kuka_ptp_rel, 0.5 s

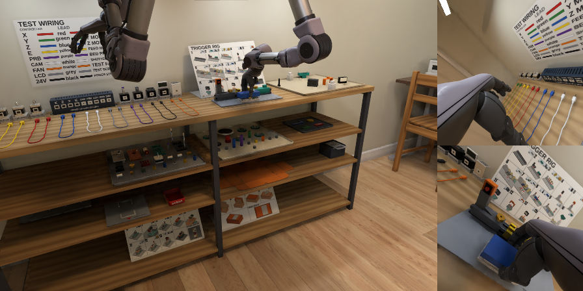R joints -30 7 116 -9 -50 25, 309 -325 898, 1 0 -100, 96 -27 1, 40, tips 15 19 124, 23 75 125, 5 75 125, -12 43 56, -28 40 51. L joints 10 16 130 155 106 -143, 472 334 1141, 12 23 -97, -62 -74 -25, 96, tips 15 12 123, 26 -105 124, 5 -106 125, -16 -106 122, -40 -102 103. Torso joints 701. Base. Camera -772 635 1236, 75 -53 -39, -59 -80 -5

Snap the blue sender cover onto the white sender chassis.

R: PTP_REL {A1 0.27, A2 -0.30, A3 -2.06, A4 -0.36, A5 1.79, A6 0.16}
R: GRIP(25.2)
